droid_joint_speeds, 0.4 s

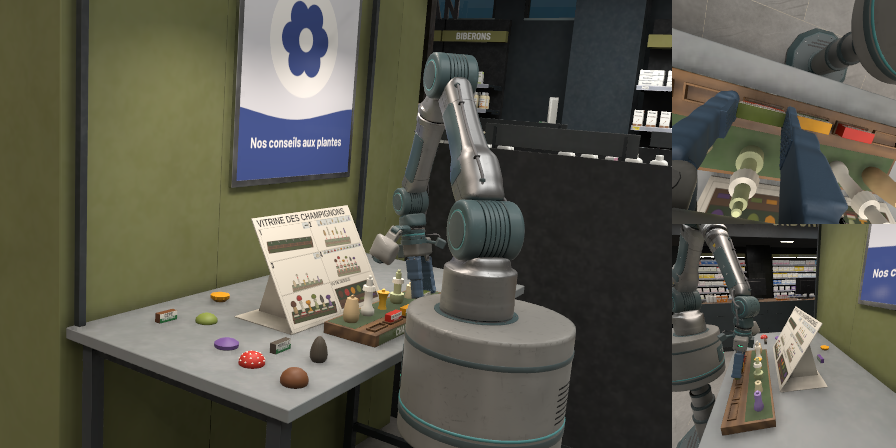R joints 49 34 120 -10 38 -34, 276 -330 77, -22 9 -97, 13 99 6, 54. Torso joints 263. Base. Camera -337 1403 569, 44 -88 -17, -89 -46 7

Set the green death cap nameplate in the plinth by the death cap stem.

[0.01, 0.04, 0.00, -0.01, -0.03, 0.00, 0.50, 0.000, 0.000, 0.000, 0.000]
